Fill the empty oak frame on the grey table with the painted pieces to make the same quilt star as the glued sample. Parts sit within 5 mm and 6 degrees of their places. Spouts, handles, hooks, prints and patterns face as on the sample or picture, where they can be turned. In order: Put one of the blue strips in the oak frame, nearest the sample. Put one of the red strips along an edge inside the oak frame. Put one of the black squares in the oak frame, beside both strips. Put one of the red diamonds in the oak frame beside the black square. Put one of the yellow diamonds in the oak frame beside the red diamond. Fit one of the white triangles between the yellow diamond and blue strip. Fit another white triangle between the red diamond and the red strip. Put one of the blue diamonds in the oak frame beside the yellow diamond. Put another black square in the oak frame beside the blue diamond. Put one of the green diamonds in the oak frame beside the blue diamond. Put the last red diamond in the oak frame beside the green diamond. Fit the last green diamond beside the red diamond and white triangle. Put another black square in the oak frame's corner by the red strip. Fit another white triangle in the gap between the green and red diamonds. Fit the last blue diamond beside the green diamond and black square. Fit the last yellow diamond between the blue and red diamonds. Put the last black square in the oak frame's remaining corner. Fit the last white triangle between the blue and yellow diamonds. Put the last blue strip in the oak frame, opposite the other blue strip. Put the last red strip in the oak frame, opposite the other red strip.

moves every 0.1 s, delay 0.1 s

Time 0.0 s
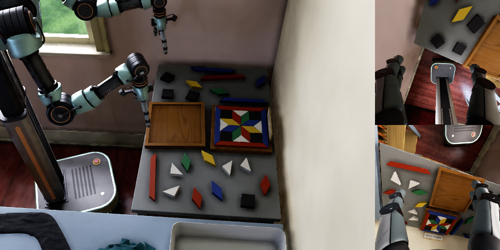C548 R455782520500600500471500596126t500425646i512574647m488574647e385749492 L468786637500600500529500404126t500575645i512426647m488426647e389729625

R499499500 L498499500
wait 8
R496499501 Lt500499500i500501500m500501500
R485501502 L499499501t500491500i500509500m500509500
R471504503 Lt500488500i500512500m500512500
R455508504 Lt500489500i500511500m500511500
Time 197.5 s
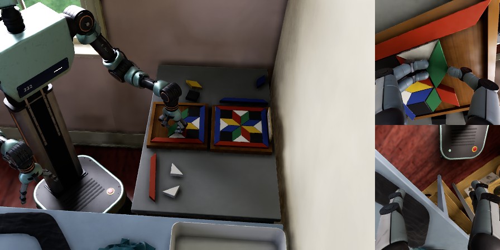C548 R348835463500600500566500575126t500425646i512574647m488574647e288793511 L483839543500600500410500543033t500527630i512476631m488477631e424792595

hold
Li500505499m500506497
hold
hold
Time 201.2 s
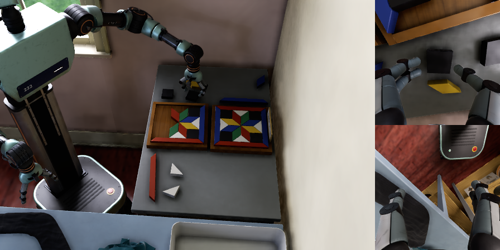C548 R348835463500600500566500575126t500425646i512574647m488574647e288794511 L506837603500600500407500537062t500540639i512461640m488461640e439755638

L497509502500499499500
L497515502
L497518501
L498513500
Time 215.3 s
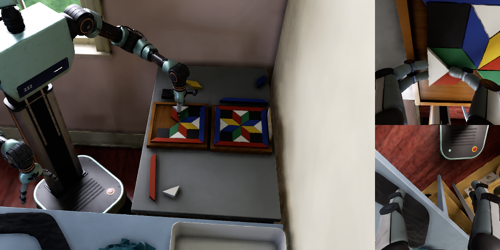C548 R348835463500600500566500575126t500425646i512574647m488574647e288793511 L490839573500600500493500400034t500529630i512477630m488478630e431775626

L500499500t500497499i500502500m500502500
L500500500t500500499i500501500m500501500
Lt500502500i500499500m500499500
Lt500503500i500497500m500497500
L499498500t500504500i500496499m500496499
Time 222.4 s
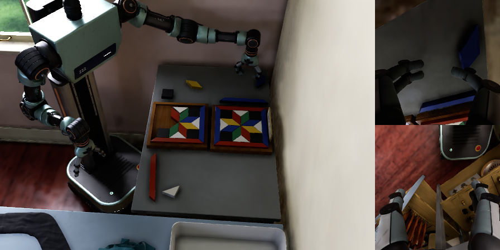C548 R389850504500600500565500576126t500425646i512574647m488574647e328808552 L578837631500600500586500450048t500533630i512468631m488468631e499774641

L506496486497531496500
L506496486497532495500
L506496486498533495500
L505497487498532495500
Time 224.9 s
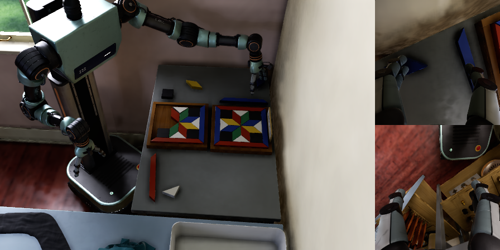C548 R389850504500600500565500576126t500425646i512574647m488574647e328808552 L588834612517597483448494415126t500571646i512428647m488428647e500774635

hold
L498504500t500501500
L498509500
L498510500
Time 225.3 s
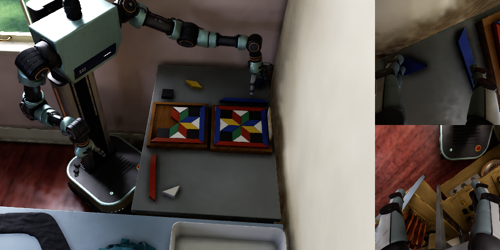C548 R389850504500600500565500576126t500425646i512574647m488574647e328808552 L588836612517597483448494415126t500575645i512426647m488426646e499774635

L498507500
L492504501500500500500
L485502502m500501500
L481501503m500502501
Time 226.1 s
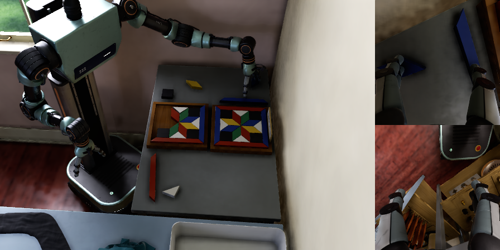C548 R389850504500600500565500576126t500425646i512574647m488574647e328808552 L578838613517597484448495415126t500575645i512426647m488424646e492782645

L479501502
L480501502m500505502
L481499502m500505502
L487492502m500506502
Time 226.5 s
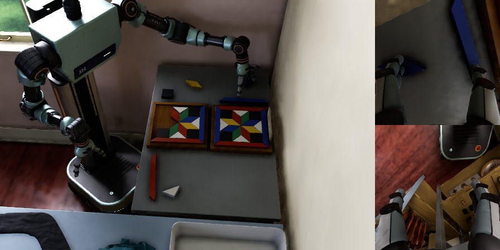C548 R389850504500600500565500576126t500425646i512574647m488574647e328808552 L571838613518597484448495415126t500575645i512426647m488425646e488784653

L493485501
L498486500m500501500
Lm500498499
Lm500497499
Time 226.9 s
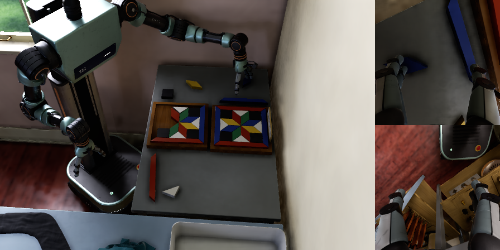C548 R389850504500600500565500576126t500425646i512574647m488574647e328808552 L570834614517597484448494415126t500575646i512426647m488429647e488782656

L499498500
hold
Lm500499500
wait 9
L500499502499494502500t500492500i500508500m500508500
L502499504499487503500t500488500i500512500m500512500
L502499505499484504500t500489500i500511500m500511500
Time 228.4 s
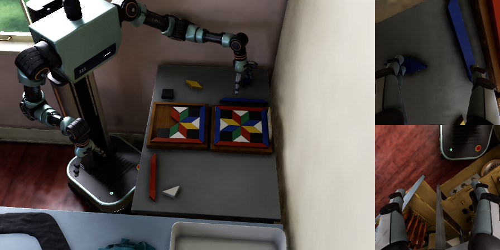C548 R389850504500600500565500576126t500425646i512574647m488574647e328808552 L570834614516597483453493412123t500571646i512431647m488431647e488782655

L502500506500484504500t500491499i500510499m500510499
L501500506500484504500t500493500i500511500m500510500
L502499505499484504500t500494500i500511500m500511500
L501500506499484504500t500494500i500512500m500511500
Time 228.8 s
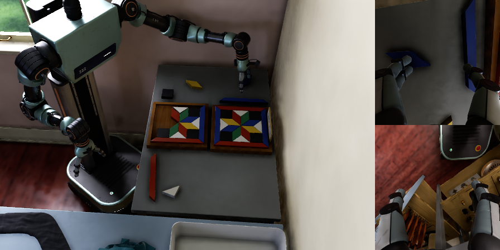C548 R390850504500600500565500576126t500425646i512574647m488574647e328808552 L572834617513598486478489403095t500558646i512446647m488446647e490781653

L501500506500485504500t500493500i500511498m500511499
L501500506500485503500t500493500i500512493m500511494
L502499505500485503500t500492500i500512487m500512489
L502499506500484503500t500492498i500510486m500512485
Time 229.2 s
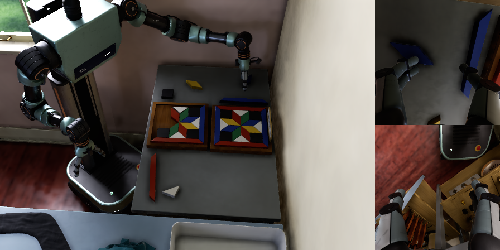C548 R390850504500600500565500576126t500425646i512574647m488574647e328808552 L572835619511599488497488401075t500551646i512460643m488459644e491781652

L502499505500484503500t500491494i500504493m500504493
L501500506501484503500t500491491i500502495m500503494
L501500506501484503500t500490488i500501498
L501499506500484503500t500495493
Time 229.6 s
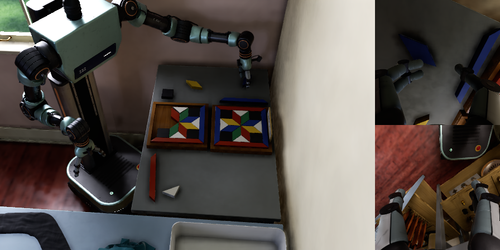C548 R389850504500600500565500576126t500425646i512574647m488574647e328808552 L574835621509599491520489403055t500540639i512467632m488467633e492780649

L502499505500484503500t500497495
L502499505501484502500t500498497
L502500505501485502500t500498500i500501500m500501500
L501500506501484502500t500498502i500503499m500503499
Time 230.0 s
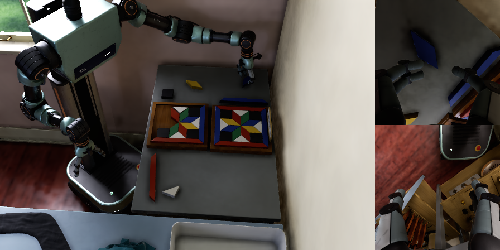C548 R390850504500600500565500576126t500425646i512574647m488574647e328808552 L575836624507600493542491410049t500534632i512468631m488468631e494779647

L501499506501484503500t500499498i500499500m500500499
L501500505501484503500i500499500m500499500
L502500505501485502500
L502499506501484502500
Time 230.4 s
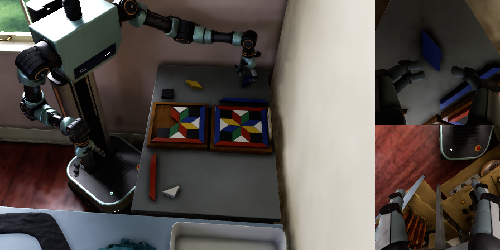C548 R389850504500600500565500576126t500425646i512574647m488574647e328808552 L576836626504600496562494422047t500533630i512468630m488469630e496777645

L502498506501484502500
L501498506502484502500
L501499505502484502500
L501499506502484501500
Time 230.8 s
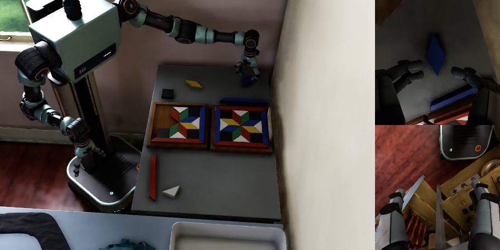C548 R390850504500600500565500576126t500425646i512574647m488574647e328808552 L577836629502600498578498437048t500533630i512468630m488468631e498775642

L501499505501485501500
L500499504501491501500
L500500501
L499503499
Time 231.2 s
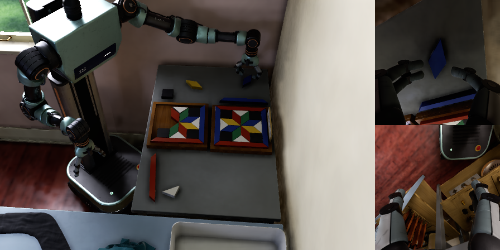C548 R389850504500600500565500576126t500425646i512574647m488574647e328808552 L578837631500600500587500451048t500533630i512468630m488468631e499774641

L499505499
L498505500
L499504501
hold
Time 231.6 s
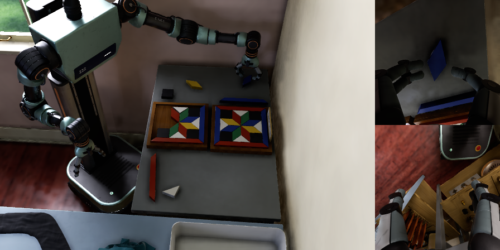C548 R389850504500600500565500576126t500425646i512574647m488574647e328808552 L578839630500600500587500451048t500533630i512468630m488468631e499774640

hold
hold
L499508501500504500500t500497500i500504500m500504500
L499516502500508499500t500496500i500505500m500505500
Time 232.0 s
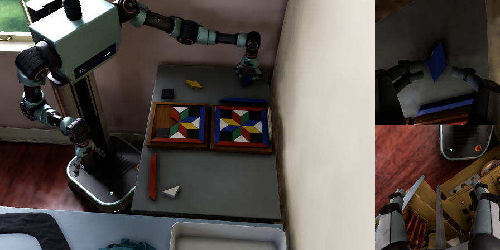C548 R389850504500600500565500576126t500425646i512574647m488574647e328808552 L578841631500600500586500450047t500533630i512469630m488469631e499774639

L499515501500507500500m500505500
L499506500t500494500i500505500m500505500
L500500499t500495500i500505500m500505500
Li500505500m500505500
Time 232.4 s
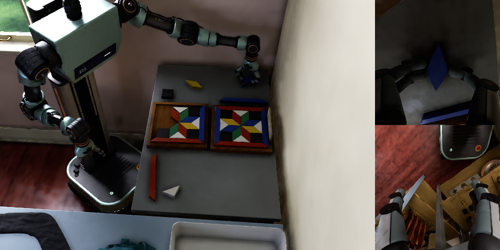C548 R390850504500600500565500576126t500425646i512574647m488574647e328808552 L578845631500600500583500444036t500527630i512475630m488474631e500773637

Lt500502500i500505500m500500499
Lt500501499i500501500m500501499
Lt500498498i500501499m500503499
Lt500496498
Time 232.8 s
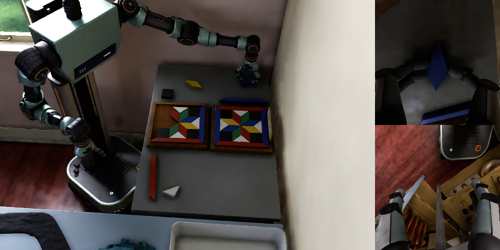C548 R390850504500600500565500576126t500425646i512574647m488574647e328808552 L578845631500600500583500444035t500528629i512477630m488475631e500773637

hold
Lt500496499i500502499m500504499
hold
L498497500
L498492500t500496499
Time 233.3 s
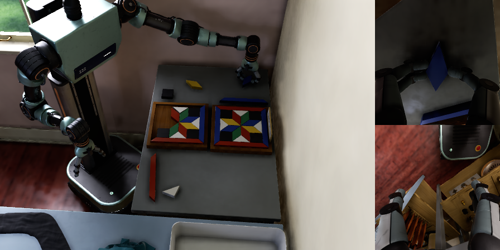C548 R390850504500600500565500576126t500425646i512574647m488574647e328808552 L578845631500600500583500444034t500527629i512477630m488475631e500773637

L499488500
L499490500
hold
hold
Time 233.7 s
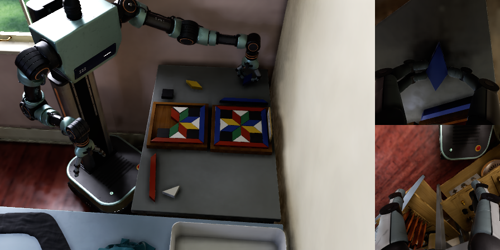C548 R389850504500600500565500576126t500425646i512574647m488574647e328808552 L578842631500600500583500444034t500527629i512477630m488475631e500773638

hold
R499498500 L498497500
R498494500e500495500 L498493500e499496501
R498488500e500488500 L499487500e499489500
R499482500e500482500 L499480500e500482499
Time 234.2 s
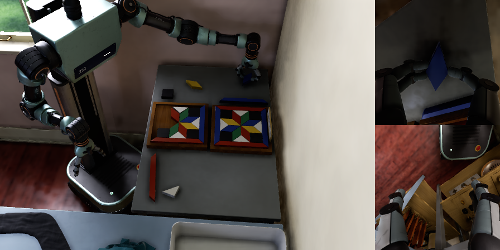C548 R389847504500600500565500576126t500425646i512574647m488574647e328806552 L578840631500600500583500444034t500527629i512477630m488475631e499771639

R499477500e501480499 L499475500e500480501
R499473500e502479498 L499471500e499479502
R499475500e501479499 L499474500e500479501
R499478500e501479499 L498476500e500479500
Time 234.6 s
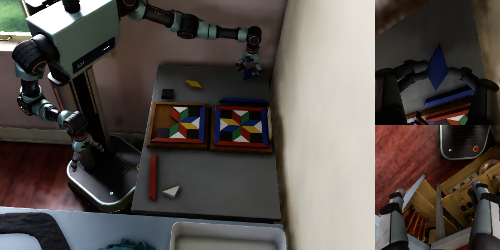C548 R389837504500600500565500576126t500425646i512574647m488574647e328798552 L578830631500600500583500444034t500527629i512477630m488475631e499763639

R499480500e501479500 L498478500e500480500
R499480500e500479500 L498479500e500480499
R499479500e500479500 L499478500e500479499
R498480500e500479500 L499478500e500479499
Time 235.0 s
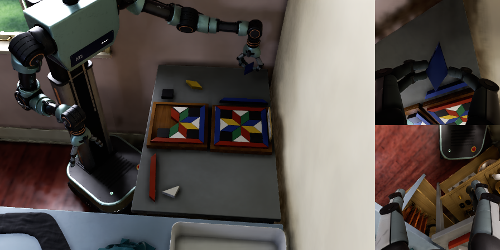C548 R390829504500600500565500576126t500425646i512574647m488574647e329790552 L578822631500600500583500444034t500527629i512477630m488475631e499755639

R498478500e500479499 L499476500e500479500
R498479500e500479499 L498478500e500479500
R499479500e501479500 L498478500e500480499
R499479500e501479500 L498478500e500479499
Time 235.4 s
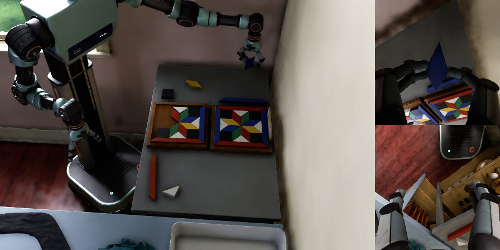C548 R389820504500600500565500576126t500425646i512574647m488574647e328781551 L578813631500600500583500444034t500527629i512477630m488475631e499746639

R499479500e501479500 L499478500e500479499
R499479500e501479499 L499478500e500479499
R499479500e501479499 L499478499e500479499
R499480500e500479500 L498478499e500479499
